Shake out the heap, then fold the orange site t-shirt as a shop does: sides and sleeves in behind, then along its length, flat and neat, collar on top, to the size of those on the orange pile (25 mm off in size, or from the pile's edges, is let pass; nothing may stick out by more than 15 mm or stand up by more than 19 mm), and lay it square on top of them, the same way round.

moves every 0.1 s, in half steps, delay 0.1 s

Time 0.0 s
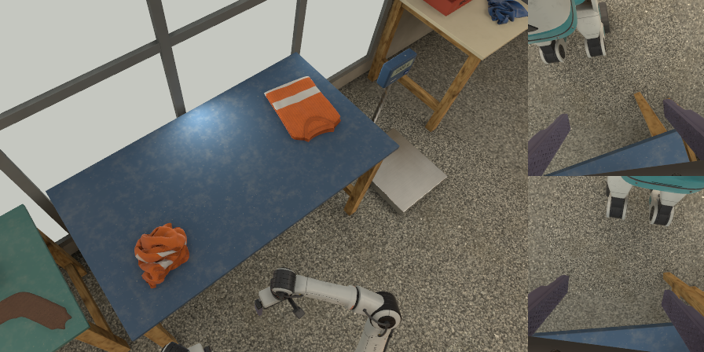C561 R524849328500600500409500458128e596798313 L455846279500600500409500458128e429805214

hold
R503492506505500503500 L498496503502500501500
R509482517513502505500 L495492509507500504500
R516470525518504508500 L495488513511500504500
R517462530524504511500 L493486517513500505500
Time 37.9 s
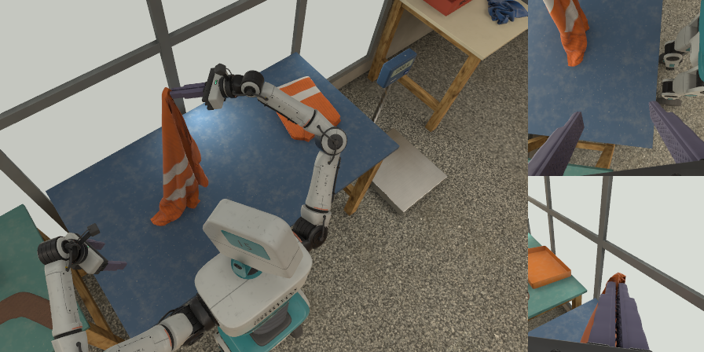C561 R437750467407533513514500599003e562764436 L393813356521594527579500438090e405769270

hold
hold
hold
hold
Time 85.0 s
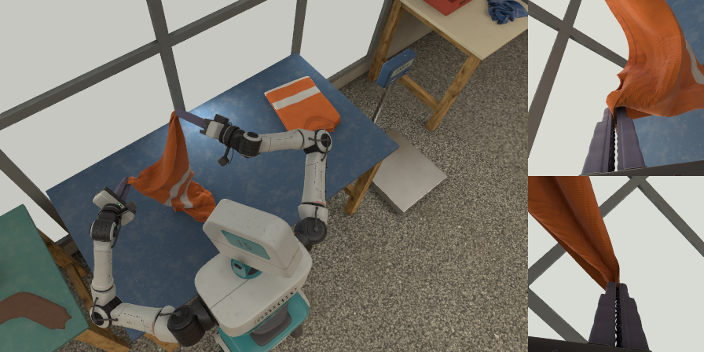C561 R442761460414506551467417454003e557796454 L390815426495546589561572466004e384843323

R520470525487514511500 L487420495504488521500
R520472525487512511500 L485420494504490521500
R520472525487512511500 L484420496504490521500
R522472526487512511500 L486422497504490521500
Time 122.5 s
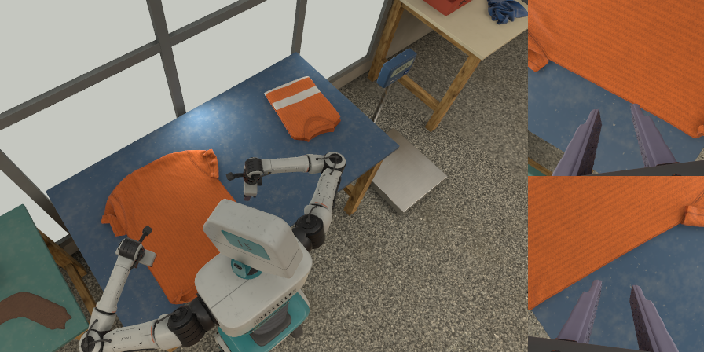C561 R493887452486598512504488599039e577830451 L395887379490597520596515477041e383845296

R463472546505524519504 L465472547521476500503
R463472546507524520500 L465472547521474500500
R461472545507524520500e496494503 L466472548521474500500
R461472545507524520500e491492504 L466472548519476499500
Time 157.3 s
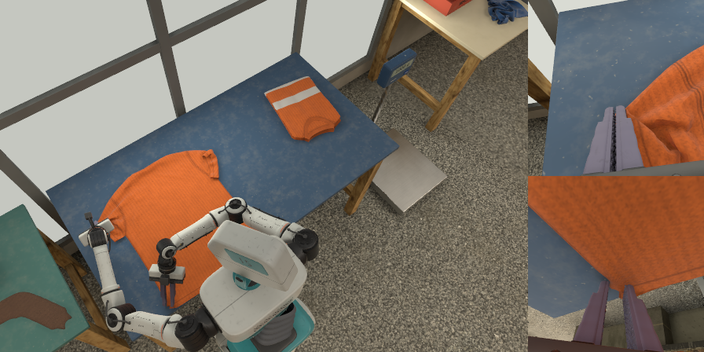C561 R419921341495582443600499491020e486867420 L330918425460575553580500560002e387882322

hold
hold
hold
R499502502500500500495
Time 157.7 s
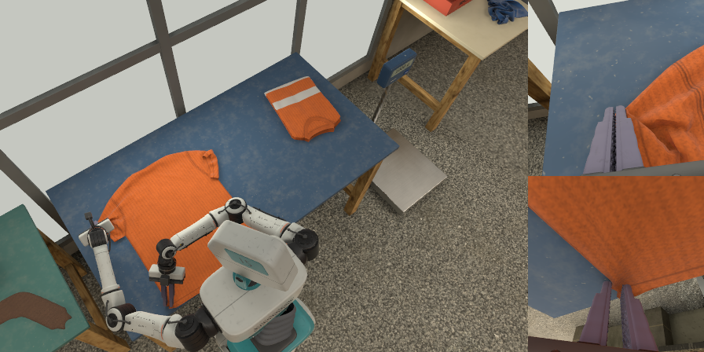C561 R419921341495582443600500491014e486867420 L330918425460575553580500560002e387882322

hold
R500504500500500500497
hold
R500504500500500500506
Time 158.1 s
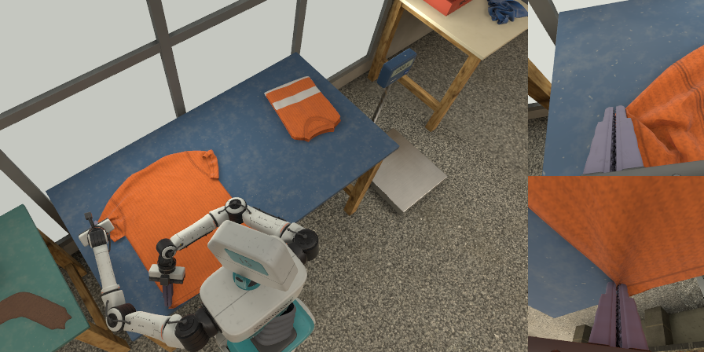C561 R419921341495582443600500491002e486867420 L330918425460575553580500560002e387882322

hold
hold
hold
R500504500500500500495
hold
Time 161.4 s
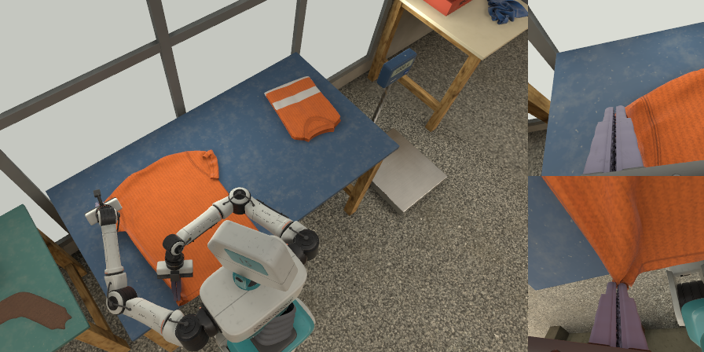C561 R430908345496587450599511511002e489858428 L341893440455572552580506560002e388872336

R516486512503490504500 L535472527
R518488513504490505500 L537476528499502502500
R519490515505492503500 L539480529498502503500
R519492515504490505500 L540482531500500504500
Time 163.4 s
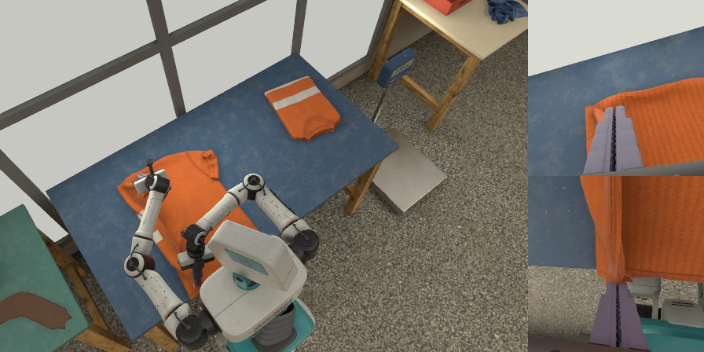C561 R449905359497592460589521541002e502854440 L380888469448569550579516560002e403858362

R505502503 L511504509
hold
R500500500
hold
hold
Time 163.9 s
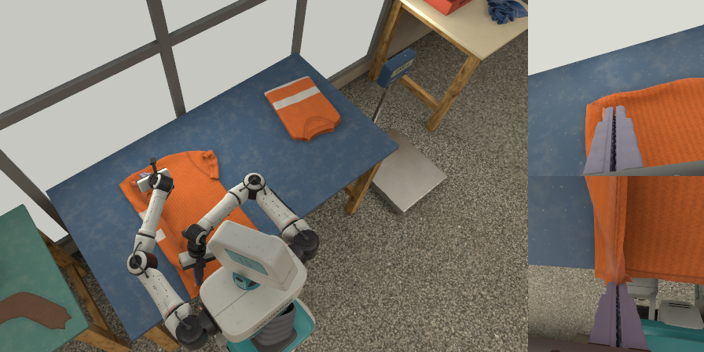C561 R449906359497592460588521542002e502854441 L382889470448569551579516560002e405858363

hold
hold
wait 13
R505502503501498503500 L508506507499502502500
R509506508503496504500 L517514514e512496511
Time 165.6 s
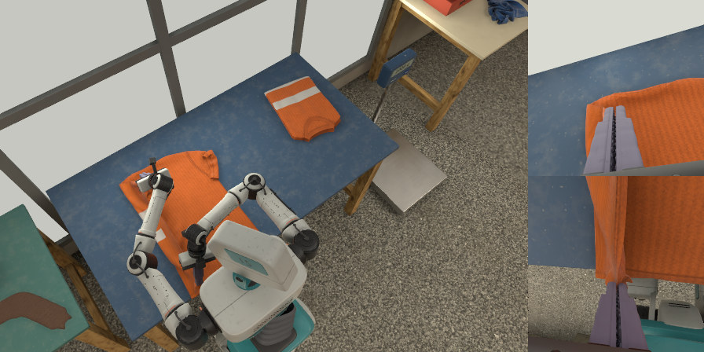C561 R450906359496592461588522542002e502854441 L382889470448569551579516559002e405858364

R513508510503494504500 L524518518501500503500e515488515
R513508510503492502500 L526518519501500503500
R513510510503492502500 L528520520498500503500
R513512510503492504500 L528524520498500503500
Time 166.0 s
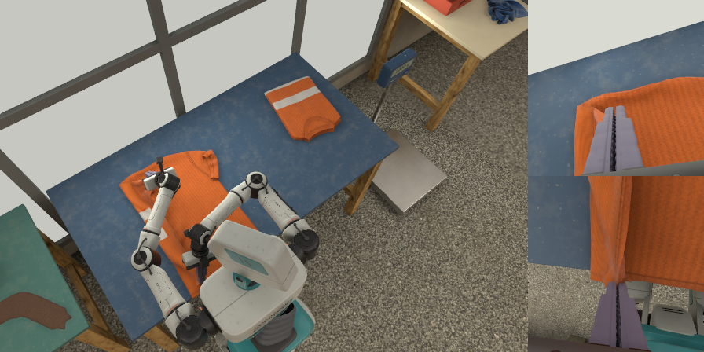C561 R453908361496593463585523547002e505855443 L388893475447568550579518559002e410857367

R513512510503492504500 L528526520e525502516
R514512508503492504500 L525526516501502503500e519498515
R511514509503492504500 L521526516500502504500e522500514
R509514508503492504500 L521530516e524506514
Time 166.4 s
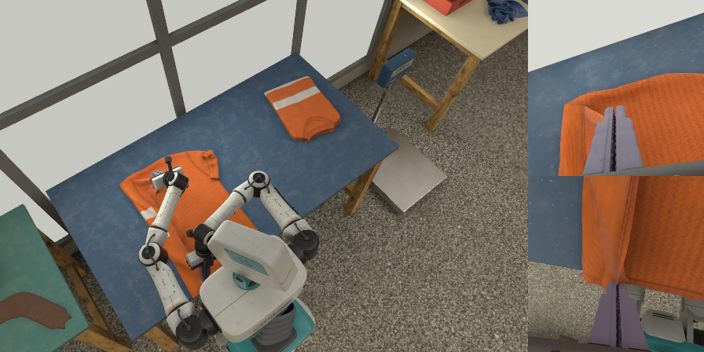C561 R455911364495593464581524553002e507856444 L393899479445567551579520558002e415857371

R508514507504492505500 L520532513499500502500e524506514
R508516507504492505500 L516532512499500502500e523500513
R506516506503492504500 L515528511
R506516506503494502500 L511528509499500502500
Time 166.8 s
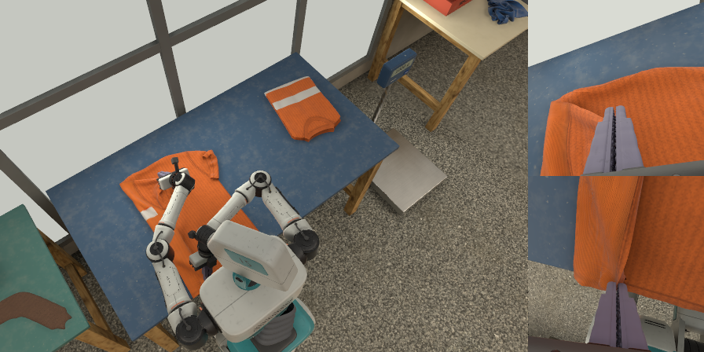C561 R457914365495594466577525558002e509857445 L397906481444566550578521558002e420858374

R504514505503494502500 L508528507498500503500
R503512504503494504500 L505526503
R501512503503496504500 L505522503
R501510503502496501500 L505522503501502503500
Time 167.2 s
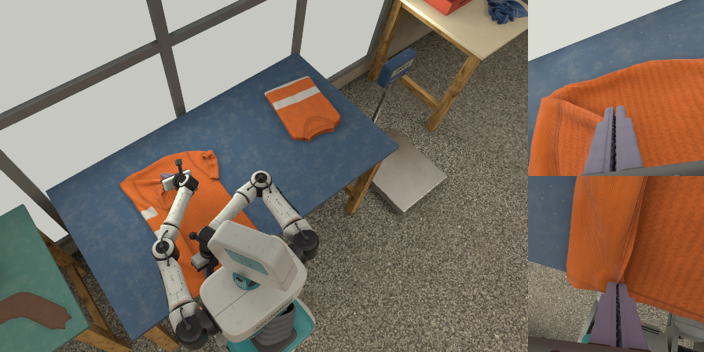C561 R458917366494595468575526562002e509858445 L399911482443566550578523558002e424861375

R499510502502494501500 L503520502e506500506
R500510500501496503500 L502516501499500502500
R500508500501496503500 L499510502
R502504501 L500512500
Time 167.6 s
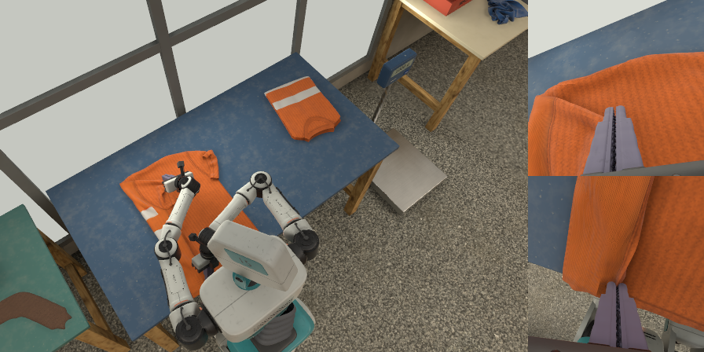C561 R458919366493595469572526564002e509859445 L399915483443565550578524558002e426861376

R500502500502498501500 L500508500
R500502500
hold
hold
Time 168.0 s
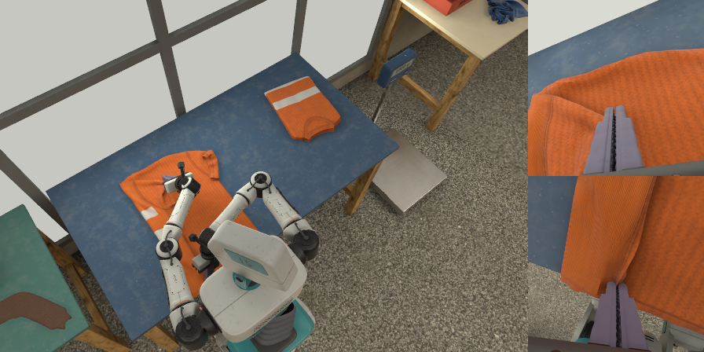C561 R458919366493595470571526565002e509859445 L399916483443565550578524558002e426862376

R503500502
R507500504 L501500503
R509502508 L503502506
R511502509 L505504507
R511502509 L504502505
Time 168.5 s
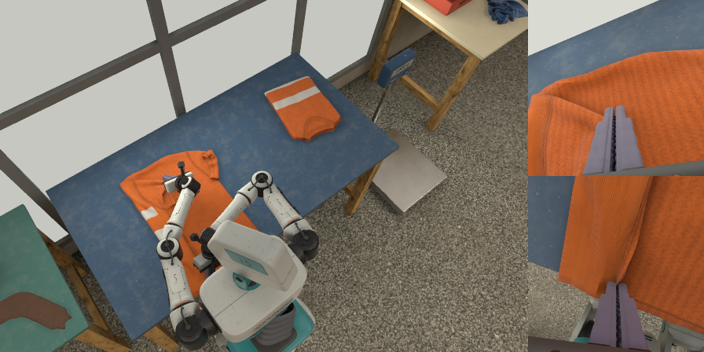C561 R459920367493595469571526565002e511859447 L400916484443565550578524558002e428862377

R512502507 L503502504
R510502506499502497500 L502502505
R508500507 L504502505
R504500505500500500500 L501502503500498500500
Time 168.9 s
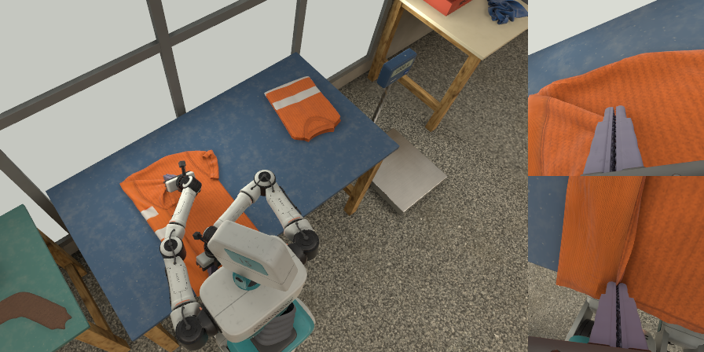C561 R462920369494595469572526564002e514859448 L400917485443565550578524558002e430862377

hold
hold
hold
L500500500
R500500500500500500520 L500500500500500500520
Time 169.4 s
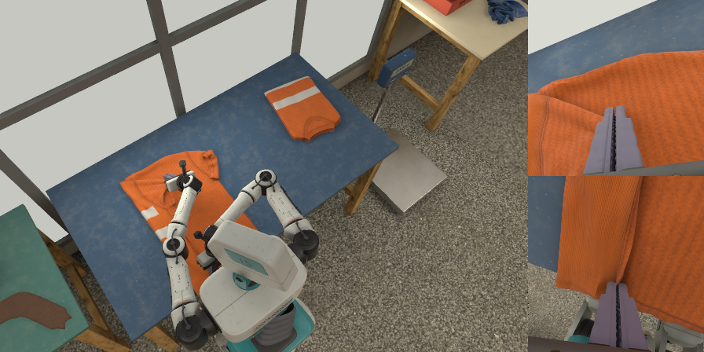C561 R462920369494595469572526564002e514859448 L400917485442565549577524558002e432862378

hold
hold
hold
hold
hold
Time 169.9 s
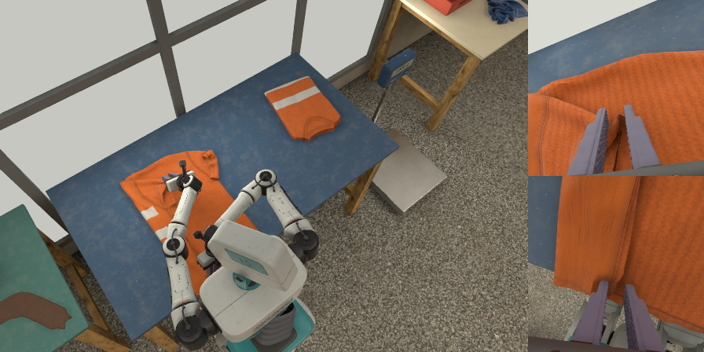C561 R462920369494595469572526564022e514859448 L400917485442565549577524558022e432862378

hold
L500498500
R500498500
L500498500
R500498500 L502498501
R503498502 L505496503
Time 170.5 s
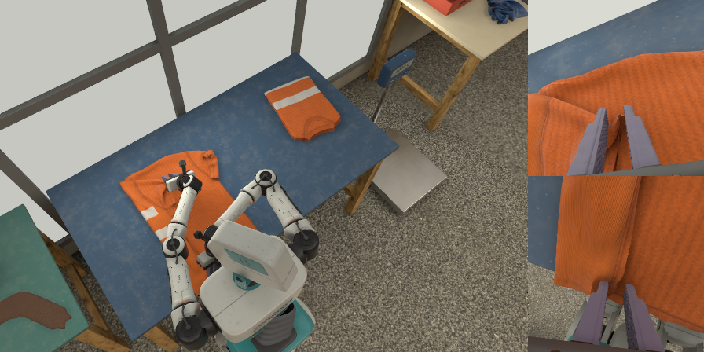C561 R462920369494595469572526564022e514859448 L400917485442565549577524558022e432862378

R509496505 L507496504
R511496509 L505498503
R511494509
R506496506
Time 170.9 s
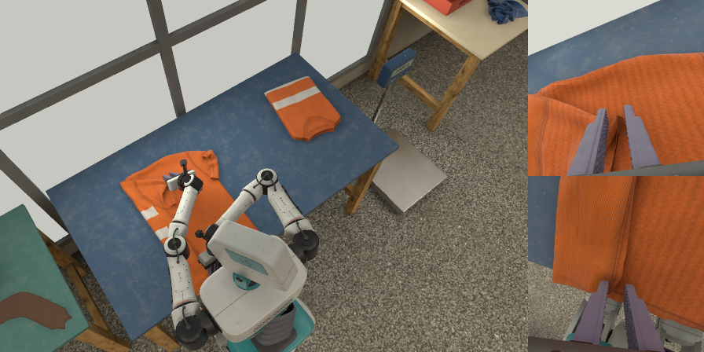C561 R464919370493595469572526564022e516859449 L401916486442565549577524559022e433862378

hold
hold
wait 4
L500502500
hold
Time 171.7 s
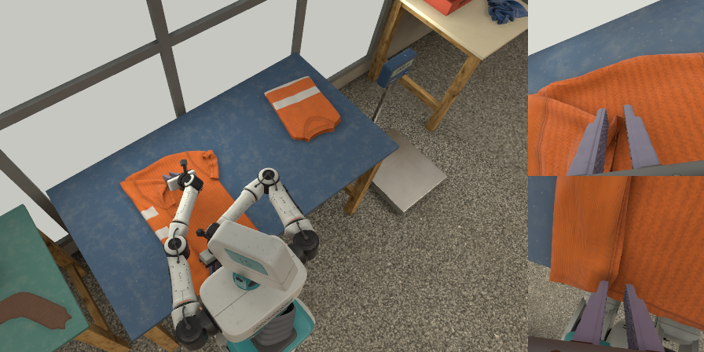C561 R464918371494595469572526564022e517858449 L401916486442565549577524559022e433862378

hold
hold
R502496501 L501494498
R502490501 L501490498
R501488503 L501486498
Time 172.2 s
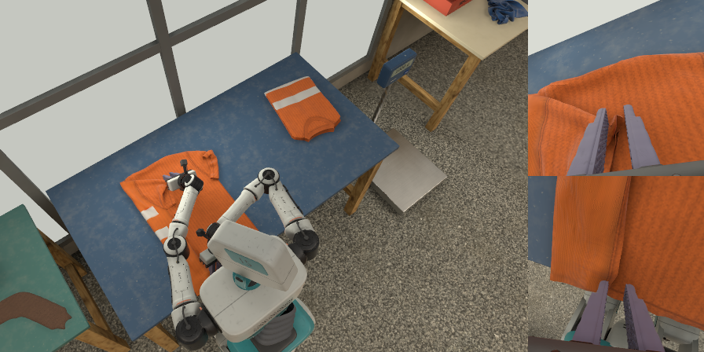C561 R464917371494595469572526564022e517858449 L402915485442565549577524558022e432861378

R501486503 L501486498
R502484505 L499484497
R503484506 L500484496
R503482506 L502484497502502501500
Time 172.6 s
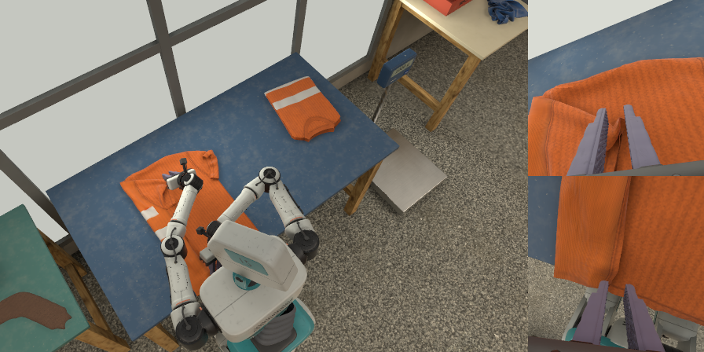C561 R465914372494595469572526564022e518856450 L402912485442565549577524558022e430859378

R502480508 L500482496
R503480511502500501500 L500482496
R506480515504500500500 L503482495501500498500
R505478519509502500500 L501482494501502494500
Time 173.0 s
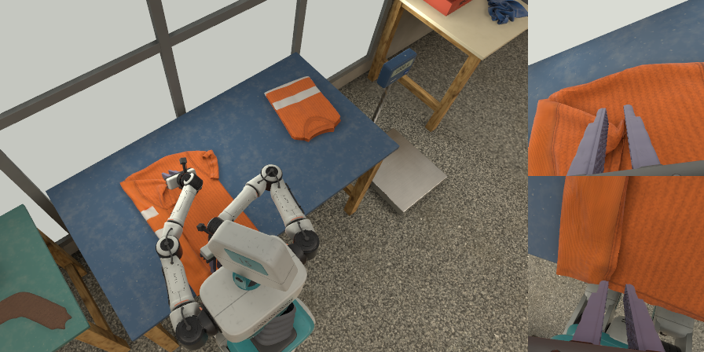C561 R466910374493595471572525565022e519853451 L402908484443564551578524558022e426858376

R507478525512504500503 L501482494502504492500
R510478531513504501500 L501482494504504493500
R511476538515504502500 L503482495504504493500
R511474545516504500500 L502482492502504492500
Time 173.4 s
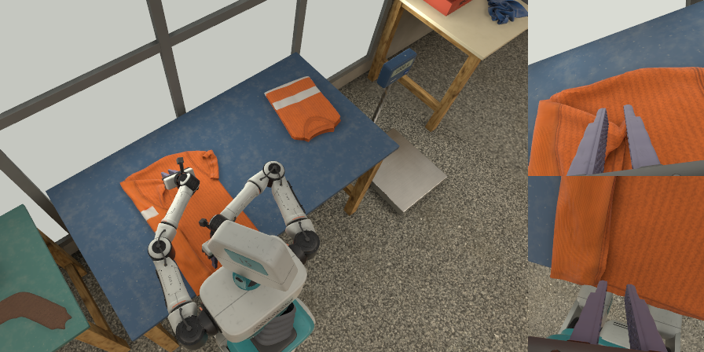C561 R468905381491598481574519565025e521847452 L403904482448566554581518556022e419856373

R512476548514504499500 L501482489502506492500
R515476552513504501500 L501482489504506493500
R518476558515504502500 L500482491504504493500
R518476563515504502503 L501484489504504493500
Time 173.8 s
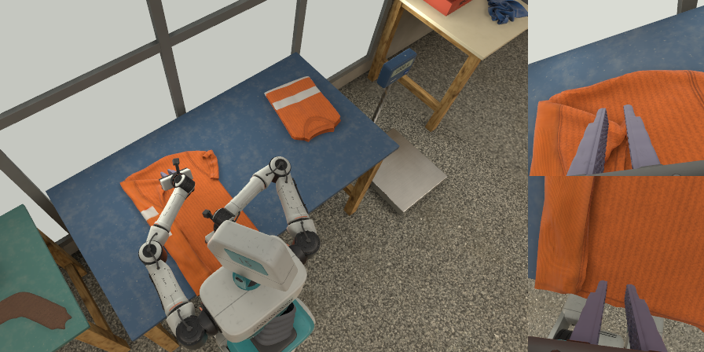C561 R471899393490599492576513564025e528841454 L403900480454568557584512553022e412854370

R517476564513504501500 L500484488502504492503
R518476565513504501500 L498486487501504494500
R518476565513504501500 L500486488503504495500
R519478564512504500500 L501488489503504495500
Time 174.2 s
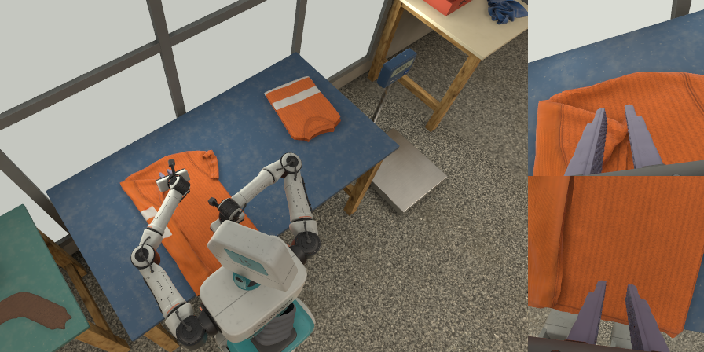C561 R475894407489599502578507563028e538838455 L403896478459568560586507551025e407853366

R518480563512504500500 L499488490503502495500
R517482560512504500500 L499490490503502495500
R514482556510504499500 L500490488501504494500
R515482552509502500500 L499492490501502494500
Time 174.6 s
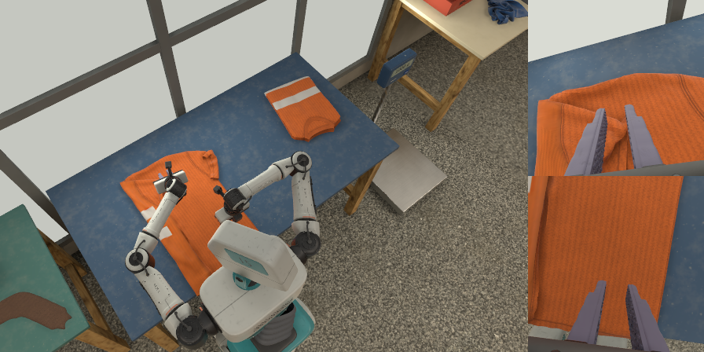C561 R479889420490599510579502561028e546836456 L403894475463569562587502549025e403853362

R512486544509502500500 L501494494502502497500
R509492525 L500498496
R502498508
hold
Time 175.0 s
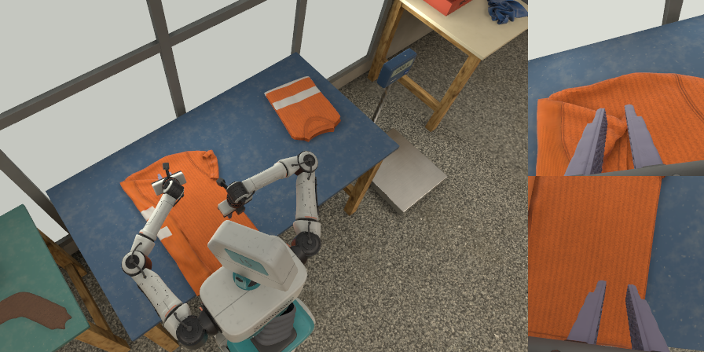C561 R481887426490598514580500560028e550836456 L403893474465569563588500548025e401853361

hold
R502500513502500501503 L501496489497500498500
R505498528503500502500 L502490476495498497500
R507498536503500504500 L501488469493498496500
R507498536504500505500 L501488466494498494500
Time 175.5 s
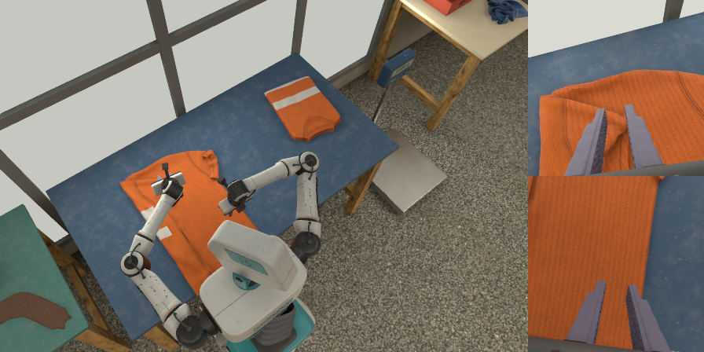C561 R482887430489598515580500560031e554837456 L403892471466571561587500549025e399852359

R508500539505500503500 L503488465494498494500
R506498542505500503500 L502488464491496495503
R507498545505500503500 L504488463490496494500
R507498545505500503503 L506488460490496494500
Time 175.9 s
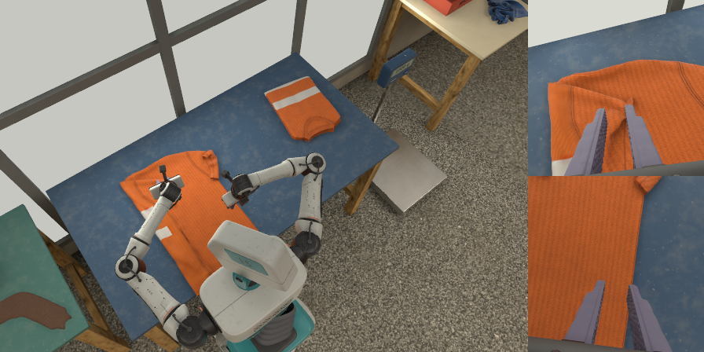C561 R483887439486597519580500560031e561839456 L404889463467576557586500551025e396849356

R507498545506500506500 L507488458490498494500
R506498547506500506500 L507488458490498494500
R506498547507500504500 L510490457491496492500
R503498548507500504500 L513490457491496492500
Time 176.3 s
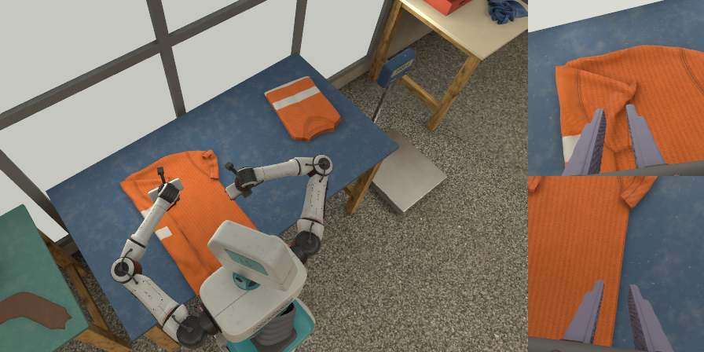C561 R485886450483596522580500560034e567840455 L405886454470581550585499552028e394847353

R502498549507500504500 L513490457488496493500
R502498549506500506503 L513490457488496493503
R500498548508502507500 L516492456488496493500
R499498547509502505500e521500496 L516494456489496491504
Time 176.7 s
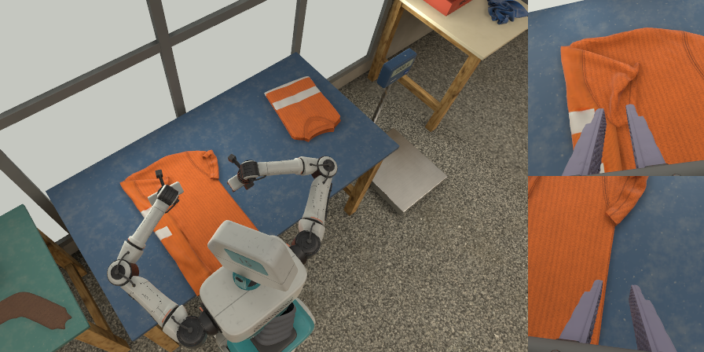C561 R485886460479594527580500560037e571842454 L408884444473586543584499555028e392845351

R497500546509500505500 L517494457487496490500
R495498545508500507500 L517496457486496492505
R493500542508500507500 L520496456486496492500
R491498541509500505503 L520498456487496490500
